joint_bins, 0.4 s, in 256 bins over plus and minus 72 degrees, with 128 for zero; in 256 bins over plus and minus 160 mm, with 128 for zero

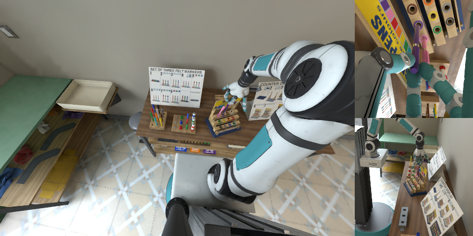R joints 12 9 117 4 51 -142, 511 -82 264, 6 5 -100, -60 80 0, 7, tips 0 -11 146, 96 -31 143, 7 9 146, -7 8 146, -92 -30 144. Torso joints 693. Base. Camera 9 193 844, 51 5 -86, 10 -99 0

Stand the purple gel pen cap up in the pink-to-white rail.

129 129 128 130 127 126 0 128 128 128 128 128 128 128 128 128 128 128 128 128 128 128 128 128 128 128
